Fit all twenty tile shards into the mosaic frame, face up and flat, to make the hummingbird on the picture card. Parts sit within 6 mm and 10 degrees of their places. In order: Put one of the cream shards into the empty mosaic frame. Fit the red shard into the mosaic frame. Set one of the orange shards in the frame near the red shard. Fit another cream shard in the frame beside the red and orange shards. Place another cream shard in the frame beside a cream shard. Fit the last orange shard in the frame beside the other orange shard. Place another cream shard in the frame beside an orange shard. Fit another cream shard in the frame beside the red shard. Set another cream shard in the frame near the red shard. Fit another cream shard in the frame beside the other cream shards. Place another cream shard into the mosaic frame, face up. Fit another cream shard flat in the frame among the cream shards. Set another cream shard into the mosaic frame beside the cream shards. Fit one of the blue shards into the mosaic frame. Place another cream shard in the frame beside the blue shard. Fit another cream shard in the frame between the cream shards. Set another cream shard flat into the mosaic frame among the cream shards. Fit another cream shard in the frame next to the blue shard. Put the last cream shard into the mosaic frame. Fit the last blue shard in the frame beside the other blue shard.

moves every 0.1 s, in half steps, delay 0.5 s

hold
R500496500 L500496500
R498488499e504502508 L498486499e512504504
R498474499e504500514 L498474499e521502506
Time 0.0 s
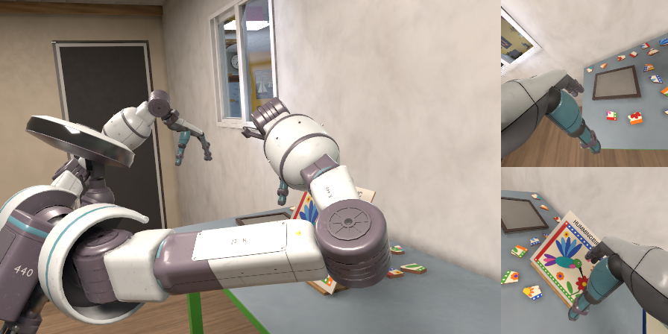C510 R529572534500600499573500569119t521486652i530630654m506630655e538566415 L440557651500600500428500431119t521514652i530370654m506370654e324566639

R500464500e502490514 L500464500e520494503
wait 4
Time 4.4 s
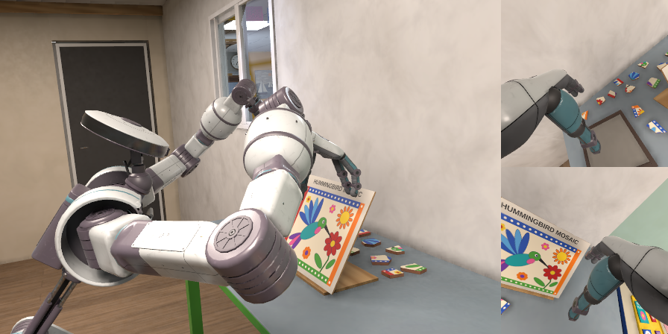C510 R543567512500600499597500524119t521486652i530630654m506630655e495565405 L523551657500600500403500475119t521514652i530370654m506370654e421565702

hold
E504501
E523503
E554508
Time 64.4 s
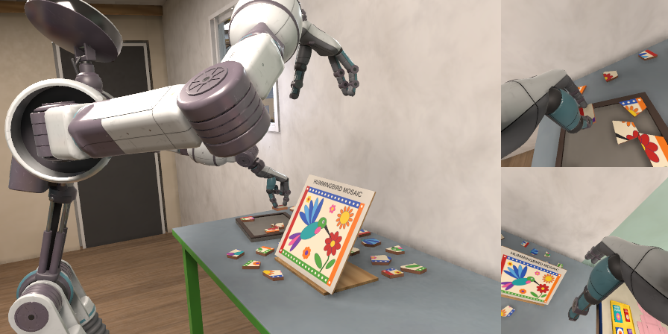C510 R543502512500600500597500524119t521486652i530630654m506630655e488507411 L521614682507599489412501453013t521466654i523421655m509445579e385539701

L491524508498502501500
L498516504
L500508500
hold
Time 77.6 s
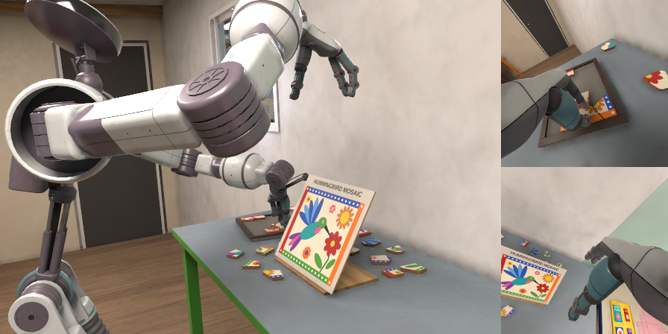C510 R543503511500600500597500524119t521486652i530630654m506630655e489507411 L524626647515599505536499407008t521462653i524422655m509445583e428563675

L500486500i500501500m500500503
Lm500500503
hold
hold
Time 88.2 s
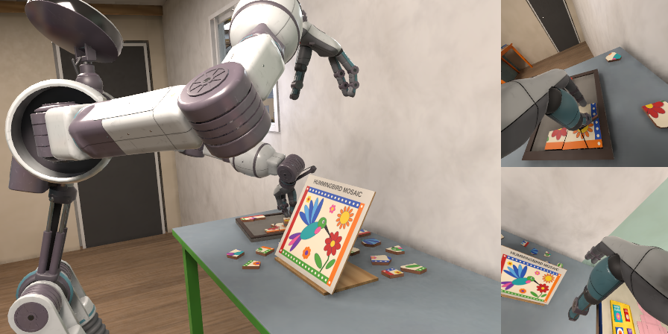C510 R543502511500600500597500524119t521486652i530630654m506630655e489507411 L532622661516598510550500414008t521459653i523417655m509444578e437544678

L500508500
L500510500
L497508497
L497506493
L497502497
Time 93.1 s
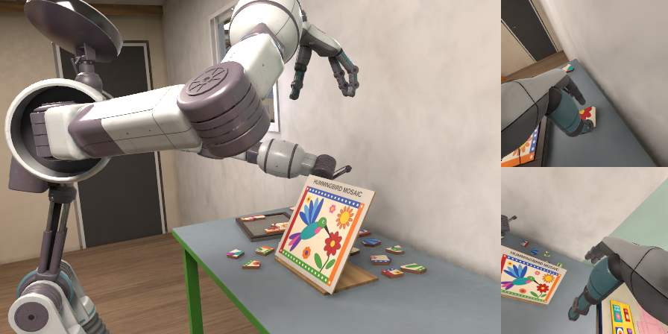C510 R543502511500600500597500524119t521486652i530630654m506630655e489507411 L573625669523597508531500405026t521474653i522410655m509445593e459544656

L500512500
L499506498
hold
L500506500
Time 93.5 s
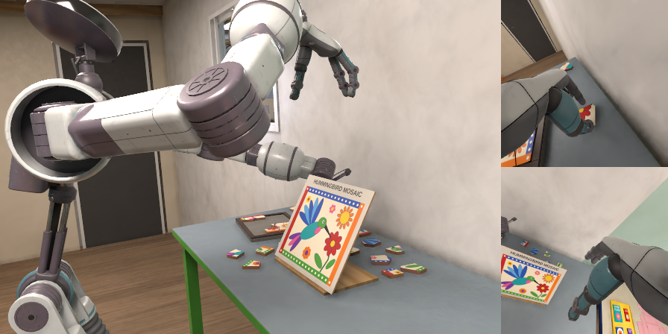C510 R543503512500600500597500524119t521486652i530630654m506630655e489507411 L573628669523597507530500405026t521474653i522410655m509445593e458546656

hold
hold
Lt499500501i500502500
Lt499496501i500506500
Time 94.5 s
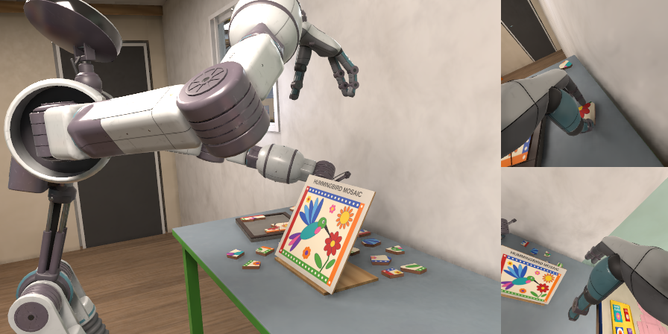C510 R543503511500600500597500524119t521486652i530630654m506630655e488507411 L572630669524597507530500405022t522472654i522413655m509445593e458547655

Lt499492499
Lt499492499
Lt500494498i501505499
Lt501488497i502513498m500500497
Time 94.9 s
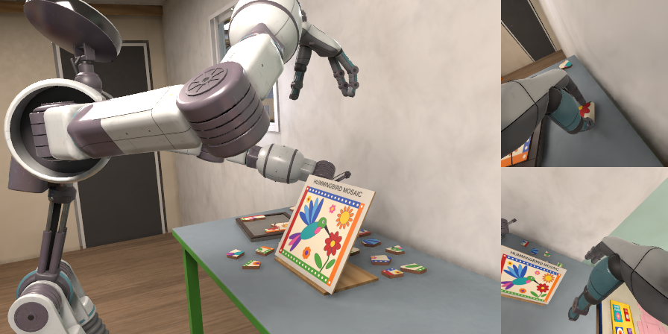C510 R543503511500600500597500524119t521486652i530630654m506630655e489507411 L573630668524597507530500405020t522469654i522412655m509445593e458547655

Lt501481495i503519496m500501496
Lt501479494i502518495m500501496
L500506503m500500496
L500500503m500500496
L500492503m500500496
L500478503
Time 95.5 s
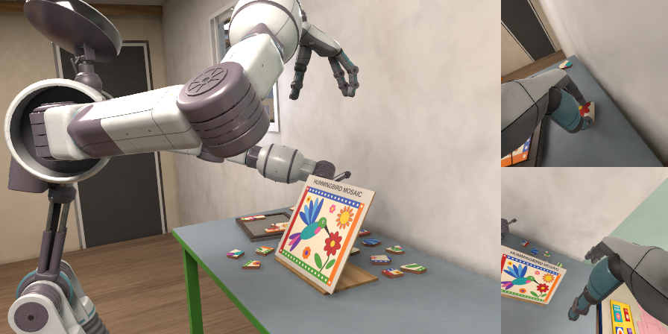C510 R543503511500600500597500524119t521486652i530630654m506630655e489507411 L572630669524597507530500405016t522467654i523415655m509445591e458547655

L500468500t501485496i502512497m500500496e500478510
L499470498t501490498i501508499m500500496
L499476498m500500496
Li501508498m500499497
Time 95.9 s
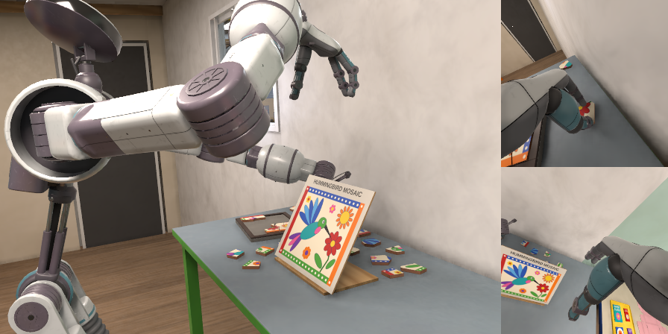C510 R543503511500600500597500524119t521486652i530630654m506630655e489507411 L572630669523597507530500405016t522467654i523415655m509446586e458547655

L501498502
hold
hold
L494488499500504500500
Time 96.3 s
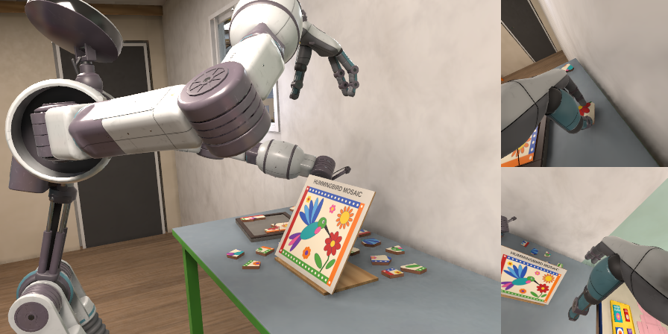C510 R543502511500600500597500524119t521486652i530630654m506630655e489507411 L572624669523597508530500405015t521465653i523414655m509446581e458543657

L489478499500512500500
L480468498502526499500
L469466497500540497500
L459472497499554498500t501490497i501510498m500499500e419470587
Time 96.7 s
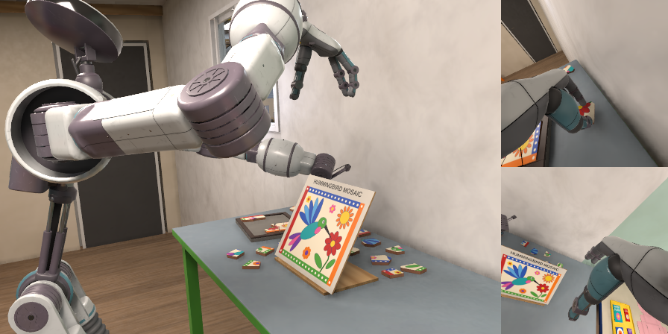C510 R544502512500600500597500524119t521486652i530630654m506630655e489507411 L573623669523597507530500405016t521465654i523414655m509445579e458543657

L452484495499564498500t501488497i501511498e407470588
L448494493497568497500t501486496i502513497e400478584
L448500493496568495500t501484496i502515497e400484574
L454498494496566495500t502482495i503517496e402484564
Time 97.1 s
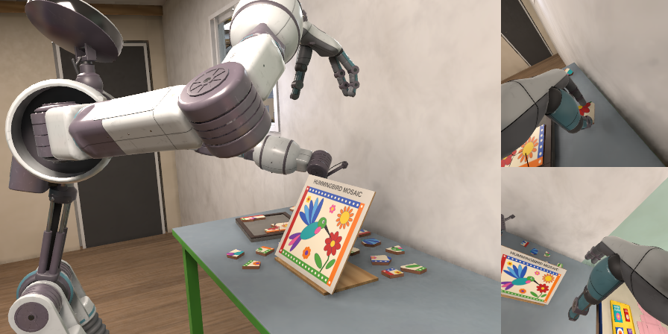C510 R544503511500600500597500524119t521486652i530630654m506630655e489507411 L570618668524597505517501401016t521465654i523414655m509445579e450540668

L454498494496566495500t502480494i503519495e408484554
L451500493495568497500e413484548
L454496494495568497500e419480540
L454498494495568497500e432478530
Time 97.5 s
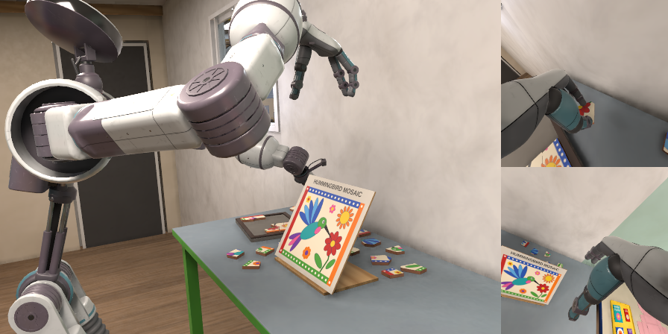C510 R543503512500600500597500524119t521486652i530630654m506630655e489507411 L560615667525597494471501404016t521465653i523414655m509444579e430534685

L457500494493566498500e445474524
L462498495493558498500e464468516
L469500497496550498500e478474510
L473496499496546498500
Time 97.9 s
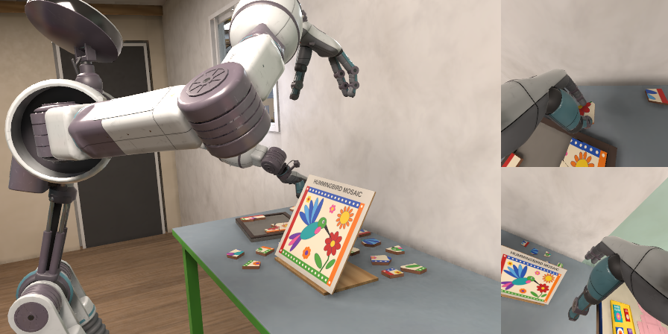C510 R543503511500600500597500524119t521486652i530630654m506630655e489507411 L551615665521596483434501425016t521465653i523414655m509444579e416532693

L472502497494544499500
L475498497496542498500
L475496497497544500500e486534501
L469498494496550501500e485558497
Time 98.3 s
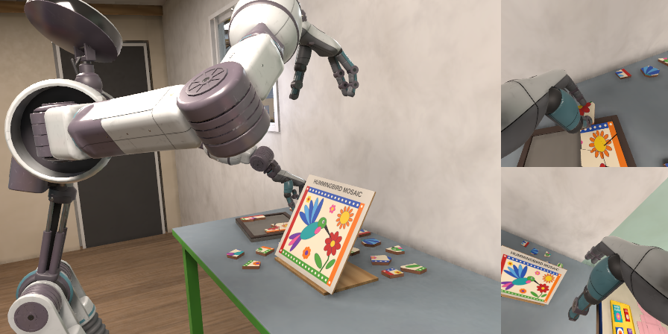C510 R543503512500600500597500524119t521486652i530630654m506630655e489507411 L540616663510596472406500467016t521465653i523414655m509444579e404525698

L465500492496558501500e492562493
L462498492494562499500
L458500490496566501500
L458498490496568501500
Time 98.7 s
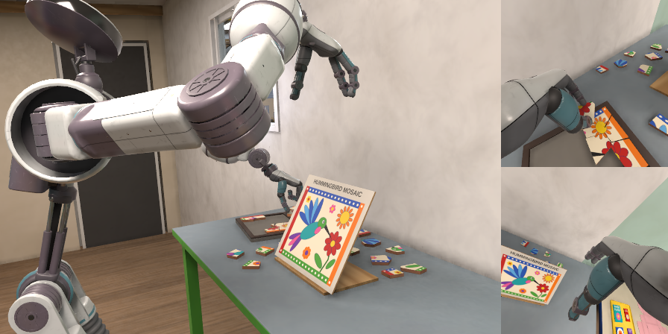C510 R543502511500600500597500524119t521486652i530630654m506630655e489507411 L534615662501595469400501499016t521465653i523414655m509444579e401527699

L460500489495568504500
L459502487497566505500e550512480
L460502489498566504500e550506480
L464508491498558504500e548508479
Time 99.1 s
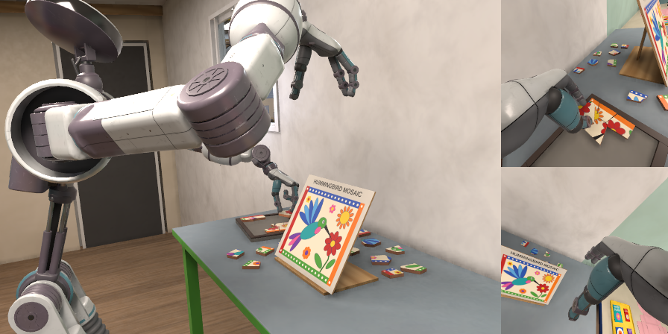C510 R543503512500600500597500524119t521486652i530630654m506630655e489507411 L525616660488595470408501540016t521465653i523414655m509444579e401537698

L468518490497550505500e543512480
L478522492498536504500e533512484
L488526494500522503500
L494522499t502483495i502517495
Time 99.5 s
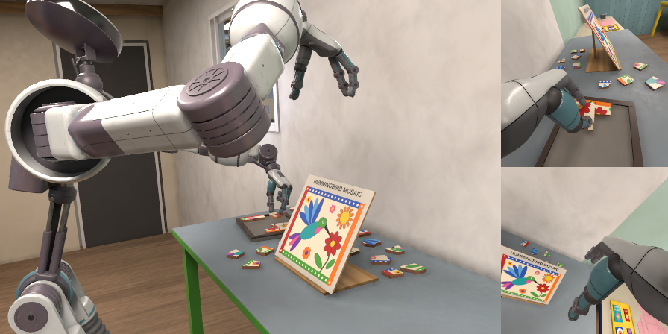C510 R543502512500600500597500524119t521486652i530630654m506630655e489507411 L516615658474594478438501578016t521465653i523414655m509444579e409540694

L499518498500504503500t501486497i501514497
L500510500t501491498i500509498m500500499
hold
Li501509498
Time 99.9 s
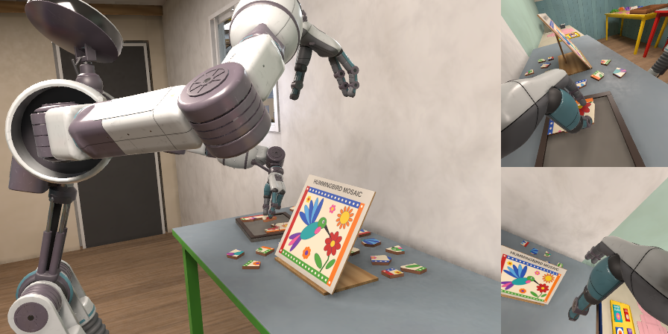C510 R544503511500600500597500524119t521486652i530630654m506630655e489507411 L509619657467593486464501593016t521465653i523414655m509444579e414542692

hold
hold
L499508498503500503500
L499516498502500506500
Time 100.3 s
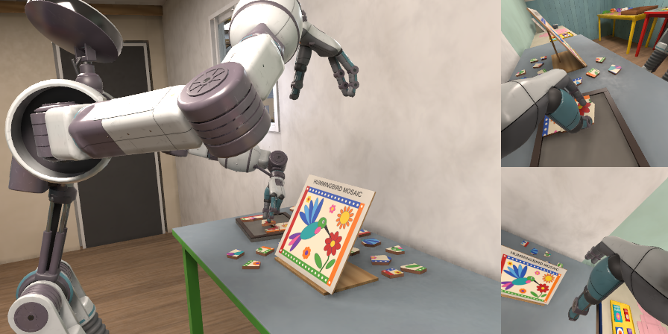C510 R543502512500600500597500524119t521486652i530630654m506630655e489507411 L509622657465593487468501595016t521465653i522414655m509444578e416544690

L500518500
L503514500
L503508497
L503504497
L503502500
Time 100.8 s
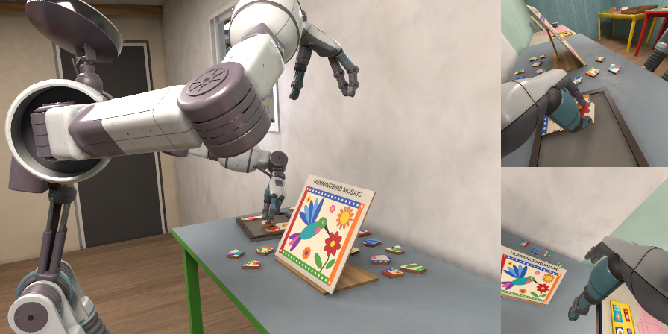C510 R543502511500600500597500524119t521486652i530630654m506630655e489507411 L508624657463592488468499595016t521465653i522414655m509444578e417544690

L502504499
hold
hold
hold
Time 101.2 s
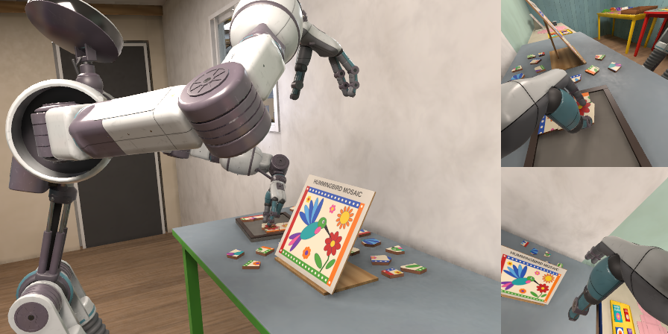C510 R544503512500600500597500524119t521486652i530630654m506630655e489507411 L509626656462592488468499595016t521465653i522414655m509444578e418546689

Lt501491498m500500501
L500502500t501496499i501506499m500501504
Lt501504499i500500499m500501507
Lt500509500i499496500m500501512
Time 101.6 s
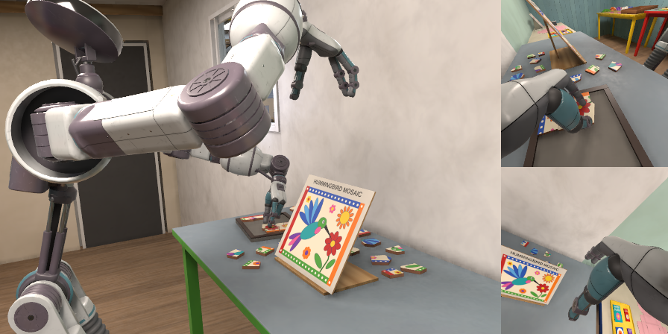C510 R544503511500600500597500524119t521486652i530630654m506630655e489507411 L509627656462592488468499595016t521465653i522414655m509444578e419546688

L501496502t500510500i499494500m499501511
L498490501t500507500m500500503
L498484501t500503500m500500503
L500482500
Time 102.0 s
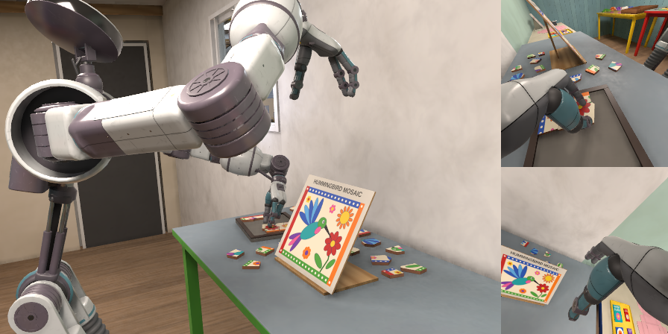C510 R543502511500600500597500524119t521486652i530630654m506630655e489507411 L509627656463592488468499595016t521465653i522414655m509445580e419546688

L502486499
Li500501500
hold
L500500500
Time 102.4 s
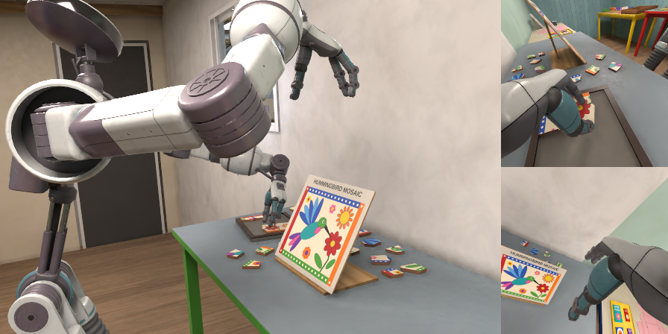C510 R544503511500600500597500524119t521486652i530630654m506630655e489507411 L509625657463592488468499595028t521475653i522409655m509446590e418545689

hold
hold
L499492496500496500500t500497500i500502500
L497482490500488500500t501495499i501505499m500500499
L495474478502474496500t500499500i500501500m499500500e456478525
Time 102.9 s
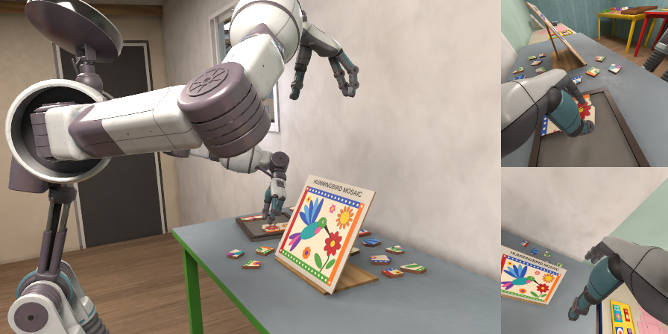C510 R544503511500600500597500524119t521486652i530630654m506630655e489507411 L509623656463592488468499595028t521476653i522409655m509446593e418545689

L492474465502460493500t500498500i500502500e434474533
L489482452502446493500t500492499i501508499m500500497e417476537
L487494443505436493500t500499500i500501500m500499500
L488498440505434493500t500502500i500498500m500500501
L490496441505434491500i499495501m500500502
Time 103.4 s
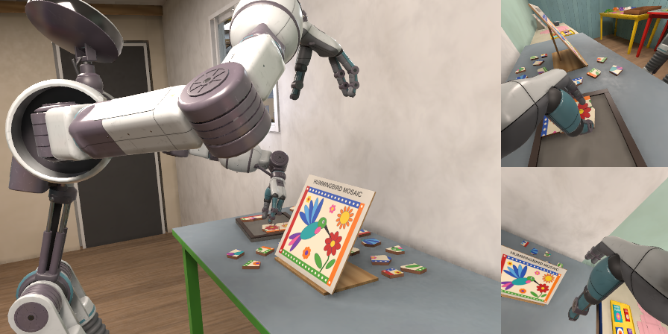C510 R544503511500600500597500524119t521486652i530630654m506630655e489507411 L509621655463592487463499593023t522472653i522412654m509446592e413543692

L490498446504444492500
L491498454503454495500
L492500458505458496500
L493502459505458496500
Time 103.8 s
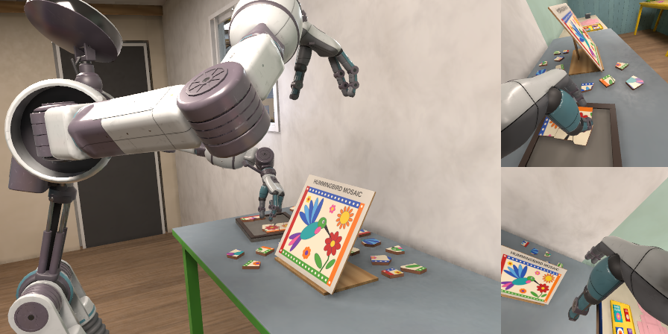C510 R543503512500600500597501524119t521486652i530630654m506630655e489507411 L508618644475594478429497570018t522469653i523415654m508446591e397537699

L493500459505458496500e484514500
L493500459506460498500e486534496
L492500455509456498500e495554491
L492500449509448498500e509564485
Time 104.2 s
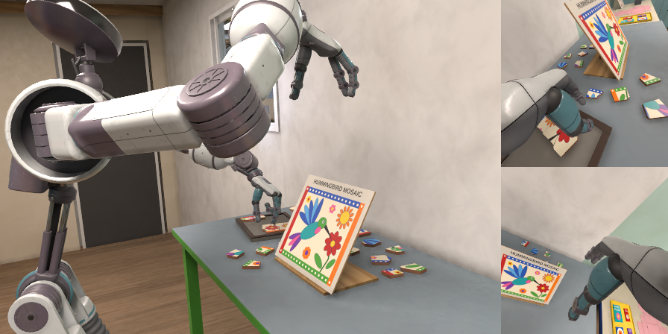C510 R543502511500600500597500524119t521486652i530630654m506630655e489507411 L507618634487596475409498541023t521472653i522411655m508446593e390534701

L493504444510442500500
L496498441511438501500
L496502438513436503500
L496504438511436504500
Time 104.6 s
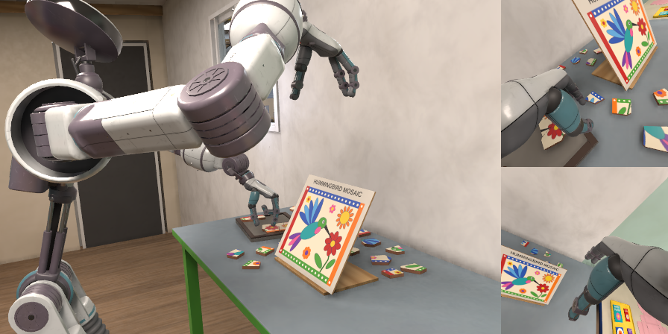C510 R543502511500600500597500524119t521486652i530630654m506630655e489507411 L506618625497597476400499508023t521472653i522411655m508446593e386539701

L493508441511440504500e600570436
L495514450511448507500e599550438
L497522461508460507500e581538444
L497526474507474505500e551532458
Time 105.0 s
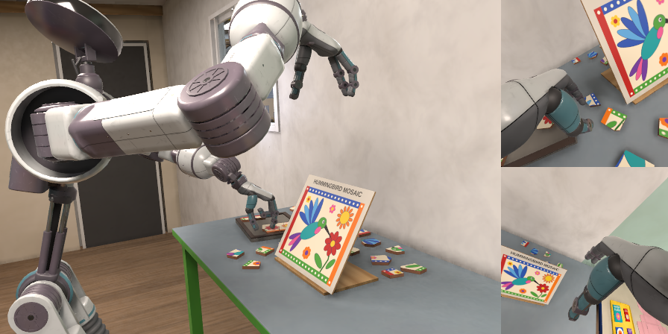C510 R543502512500600500597500524119t521486652i530630654m506630655e489507411 L505618613506598482406499465023t521472653i522411655m508446593e396553695

L497526487505486503500e527524473
L499520496
L499516498
hold
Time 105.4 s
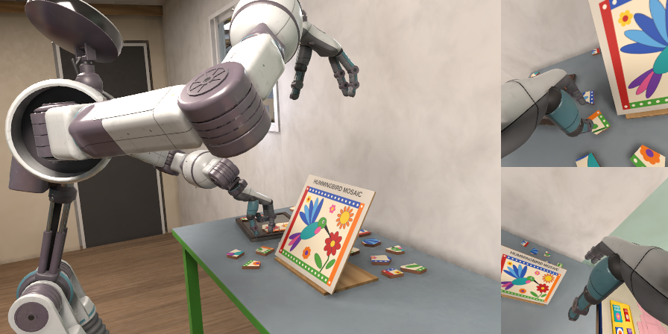C510 R543502511500600500597500524119t521486652i530630654m506630655e489507411 L504619602509599490428500430023t522472653i522411655m508446593e414565683

hold
hold
hold
hold
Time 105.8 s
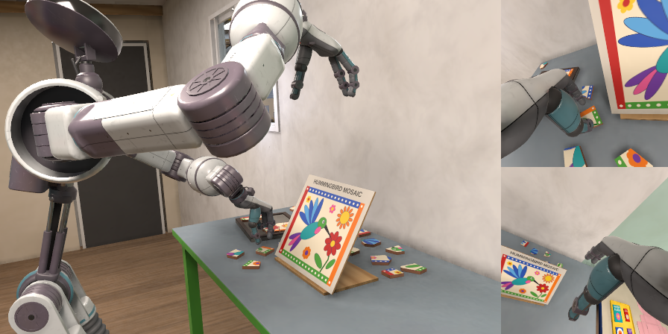C510 R543502511500600500597500524119t521486652i530630654m506630655e489507411 L503624599509599493435501424023t522472653i522411655m508446593e418568679

L503510503
L505522503500500503500
L504528502
L503526500500502500500
L502520499
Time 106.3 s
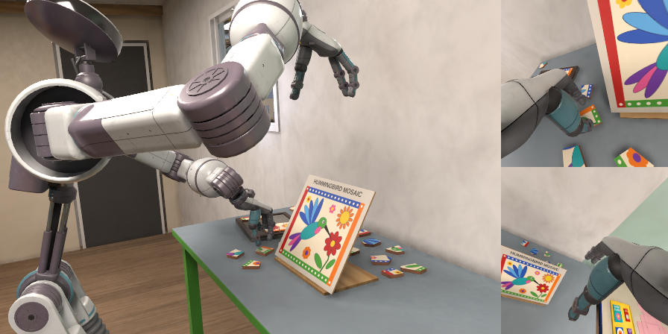C510 R543503511500600500597500524119t521486652i530630654m506630655e489507411 L503625599508599494435501424023t522472653i522411655m508446593e418568679

L500512500
hold
hold
Lt500500501
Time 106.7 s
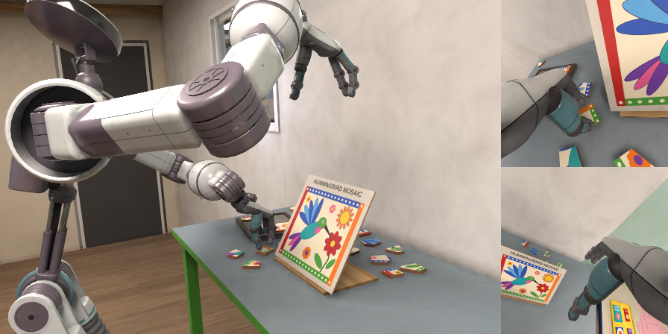C510 R544503511500600500597500524119t521486652i530630654m506630655e489507411 L504629600507600493435500424023t522472653i522411655m508446593e417570679

hold
L500502500
Lt499501500
Lt499498500i500503500
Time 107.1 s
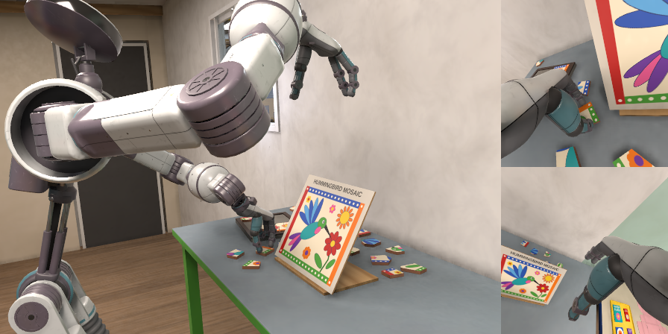C510 R543502511500600500597500524119t521486652i530630654m506630655e489507411 L504631600507600494434500424023t522472653i522411655m508446593e417571678

Lt500495500i501506500
hold
Lt500494500i500501500
L500504500t500494500
Lt500494500
Lt500498499i500502499
Lt500492498i501509498m500500499
